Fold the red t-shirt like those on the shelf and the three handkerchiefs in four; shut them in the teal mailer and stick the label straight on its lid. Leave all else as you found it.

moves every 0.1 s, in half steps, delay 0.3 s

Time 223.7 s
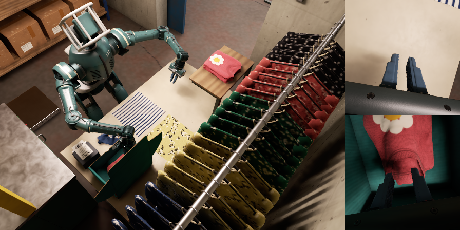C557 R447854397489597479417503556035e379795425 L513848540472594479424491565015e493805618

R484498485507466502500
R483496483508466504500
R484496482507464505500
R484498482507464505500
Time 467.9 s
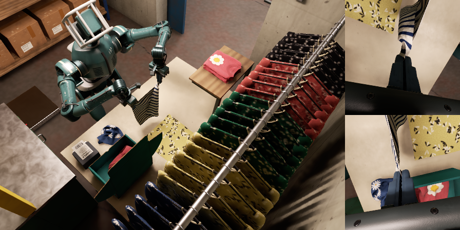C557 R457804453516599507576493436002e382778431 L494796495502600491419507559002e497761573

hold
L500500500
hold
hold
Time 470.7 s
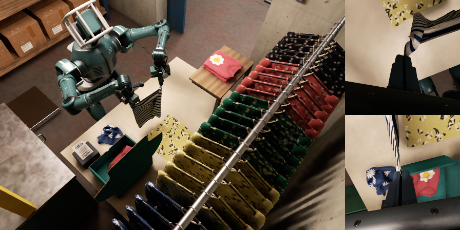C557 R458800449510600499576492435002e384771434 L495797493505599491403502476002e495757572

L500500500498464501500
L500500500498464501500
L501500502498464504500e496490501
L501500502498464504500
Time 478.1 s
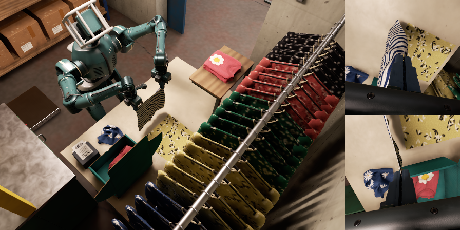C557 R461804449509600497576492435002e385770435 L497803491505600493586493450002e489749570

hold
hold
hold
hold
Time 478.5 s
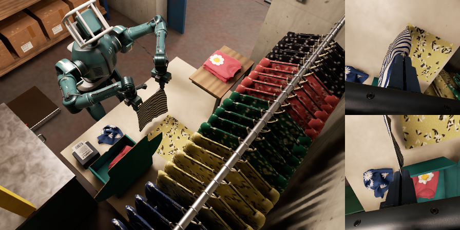C557 R461804449509600497576491435002e385770435 L497803491505600493586492450002e489749570

hold
hold
hold
hold
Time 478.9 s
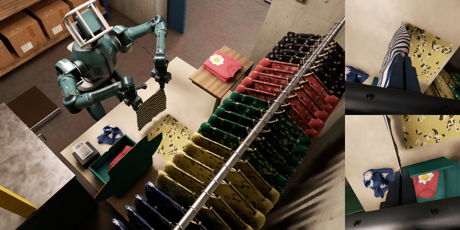C557 R461804449509600497576491435002e385770435 L497803491505600493586492450002e489749570

hold
hold
hold
hold
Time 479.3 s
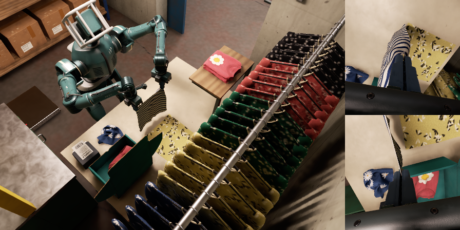C557 R461804449509600497576491435002e385770435 L497803491505600493586492450002e489749570

hold
hold
hold
hold
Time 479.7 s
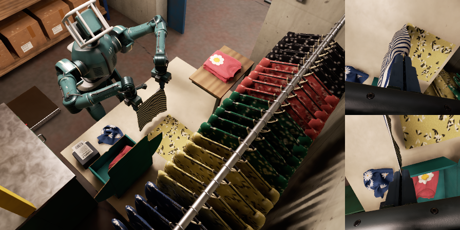C557 R461804449509600497576491435002e385770435 L497803491505600493586492450002e489749570

hold
hold
hold
hold
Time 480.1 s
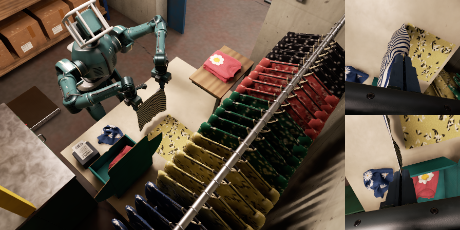C557 R461804449509600497576491435002e385770435 L497803491505600493586492450002e489749570

hold
hold
R504518499500500497500 L500516497497502497500
R508534503499500496500 L498530494495502497500
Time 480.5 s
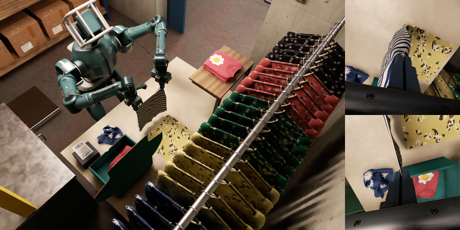C557 R461804449509600497576491435002e385770435 L497803491505600493586492450002e489749570

R498542510498500494500 L490540501495502497500
R485540516498500494500 L482542513496502495500e504500517
R474540522497500497500 L473540524e504496523
R470540523497500497500 L470538526497500497500e505498524
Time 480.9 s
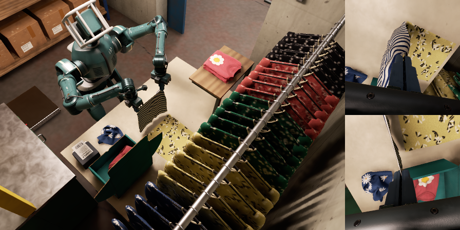C557 R461810450512599496575489435002e384773433 L496808490507599490586489450002e491750571

R470542526497500497500 L468540527497500497500e504500523
R468540527497500497500 L468540527497500497500e503500521
R465538527496500495500 L467538529497500497500
R465538527 L465538530497500497500
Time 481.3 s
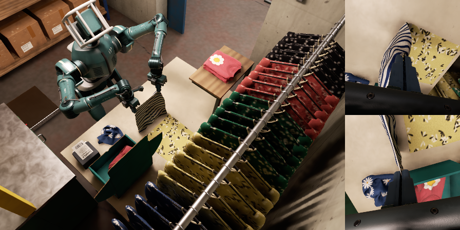C557 R455819455514599494575485436002e379777430 L489817496510599488585486450002e491750576

R467540529497500497500 L465538530497502497500
R465538530497500497500 L464538529497502497500e484476509
R464538531497500497500 L462538530497500497500e441428490
R464536529497500497500 L461536531497500497500e408402474
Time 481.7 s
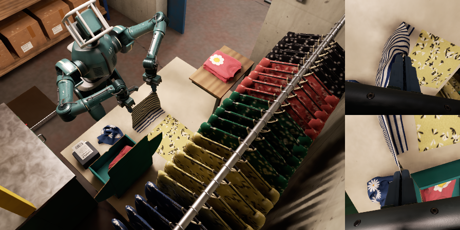C557 R447827461517598492575482436002e374780428 L482826502512598486585482450002e492750580

R464536529497500497500 L464534531497500497500e394410463
R464538529497500497500 L470530529e410438464
R464536531497500497500 L482516516499500498500e453472480
R467532529497500497500 Le488492495
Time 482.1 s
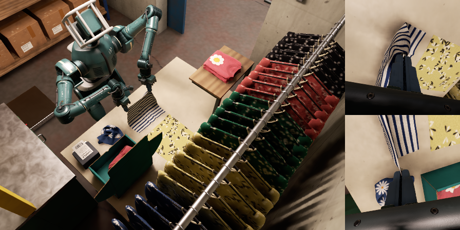C557 R439835468520598490574478436002e371783426 L474834509515598484584479450002e475732575

R480522517 L500500500
hold
hold
hold
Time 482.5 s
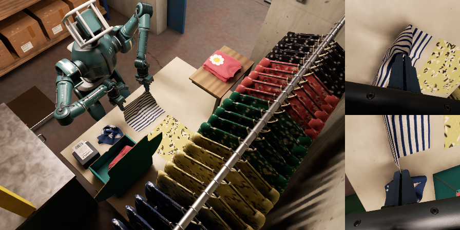C557 R433842474522597488574476437002e370786426 L471836511515597483584478450002e468729573

hold
hold
R498506510501500502500 L497508505508514506500
R494512518504498505500 L491518511515526511500
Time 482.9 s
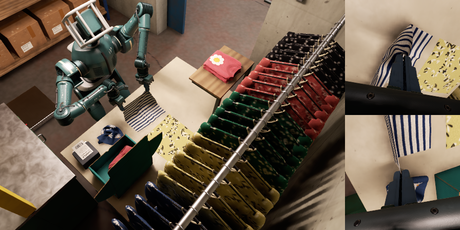C557 R433842474521597488574476437002e370786426 L471836511515597483584478450002e469729573

R492516518505498506500 L485524516515530514500
R486518515507500508500 L479526518513532512500
R483520514507500508500 L477526520511532509500
R483518514507500508500 L476526521508532506500
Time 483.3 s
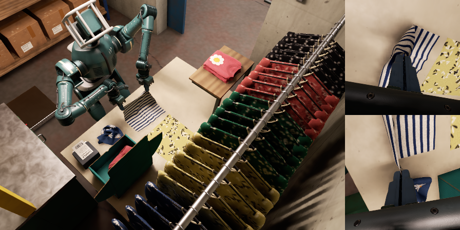C557 R432844477519598491575479437002e371787426 L470839513506599490576488436002e476734574

R483518514507500508500 L476528521507532505500
R482518516505500506500 L476528521505530506500
R482518516505500506500e499502498 L477524520503526503500
R483516514505500506500 L480520517500520500500e516516497
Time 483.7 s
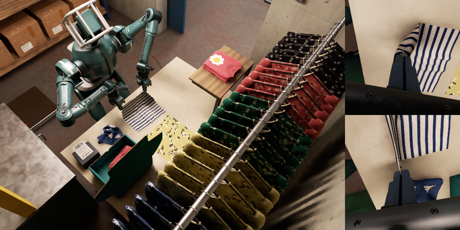C557 R428848480513599495576487436002e372790426 L464845518499600496559497419002e482739572

R489508509504500505500 L488512510500510500500e514512498
R497502503 Le507506499
hold
hold
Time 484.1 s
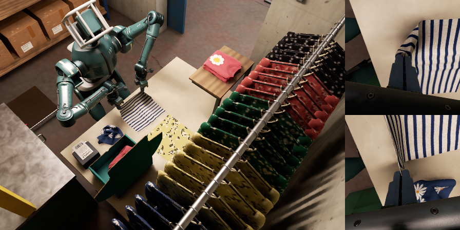C557 R425851483509600499576492436002e372790426 L460850521497600497546499411002e485742572

hold
R506496492504500505500 L508496493505492503500
R512494487508500512500 L514494485509484508500
R518494484510500515500 L517496480510480512500e525532502
R521496482510500515500 L521496479512480511500e531540502
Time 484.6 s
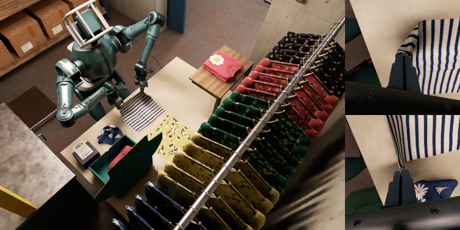C557 R425851483508600500576493436002e371790426 L461850521497600498547500412002e485743572

R523498478510500515500 L526498478512480511500e527538495
R524500476510500512500 L529502475511480509500e522538489
R527504476510500512500 L530506471512480508500e522544486
R530508474509500513500 L532508470513480509500e522550483
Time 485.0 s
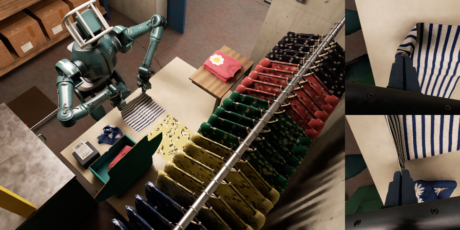C557 R429850479498600507576506435002e373790427 L465849517489599505559511420002e491751571

R530510471509500513500 L535510470513480509500e521550482
R530514471509500513500 L535514470515480508500
R532518473509500513500 L533518468514480507500
R532522473510500515500 L533522468514482507500e505548464
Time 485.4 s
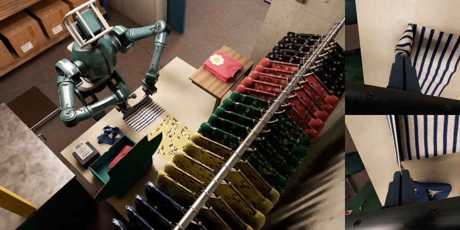C557 R435851473488598515575519436002e378792428 L472850510480597513569523432002e496761568

R532524473509500513500 L535526470514484507500e507558465
R529528472509498513500 L535528470514486507500
R527532474510498512500 L530530471512492508500e497558460
R529534475510500512500 L527534474509498511500e496564461
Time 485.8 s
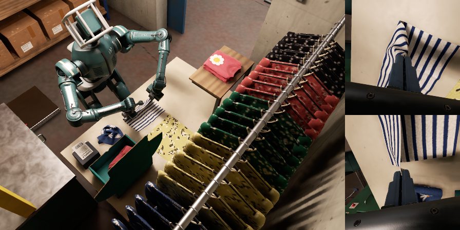C557 R442855466477595522572532438002e385796431 L479854503472594520577534446002e497772560

R526538478509500513500 L527540476509500511500e489564459
R523540480509500513500 L526542478509500511500e481560453
R518544481509500513500 L521544482510500512500
R514544485509500513500 L517544483509500511500
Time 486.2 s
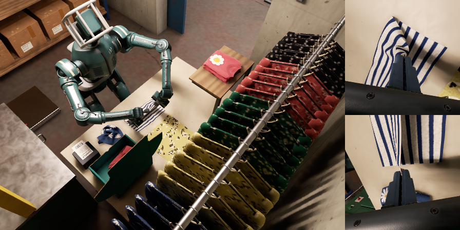C557 R448863461468590529569544442002e394801436 L486861497464589527576545453002e496785551

R509528492 L509528489
R503510497501500502500 L503508497
hold
hold
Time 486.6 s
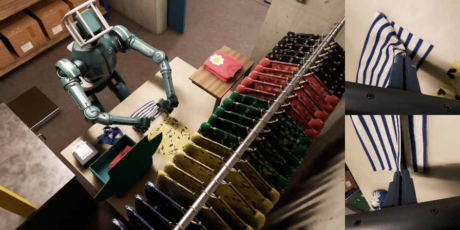C557 R452872457459584535564554445002e402807443 L490871494456584533572554456002e490797542

hold
R498498501500500500511 L500500500501498502511
R495496504500500500514 L498498501501498502514
R495496504 L497498503
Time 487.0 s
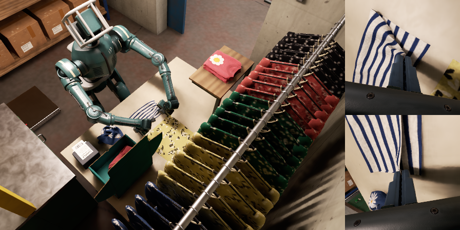C557 R452872457459584535564554445002e402807443 L490871494457584533572554456002e490797542

R497496503 L497496503
R498498501
hold
hold
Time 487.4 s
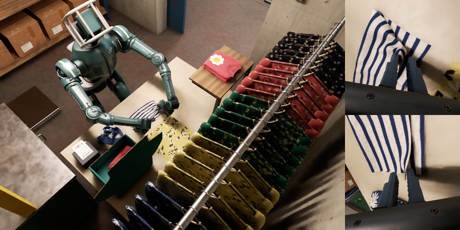C557 R451872458459584535564554445016e401807442 L490870494456584533572554457016e491797542

R500498500 L500498500
R505490496 L505490496
R509480492 L509482492
R511476491 L512476490
R512474490 L515474490
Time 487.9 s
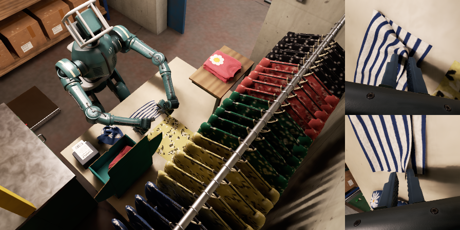C557 R451871458459584535564554445016e401806442 L490870494456584533572555457016e490796542

R514472488 L515472490
R515472490 L515472490
R509482492 L509482492
hold
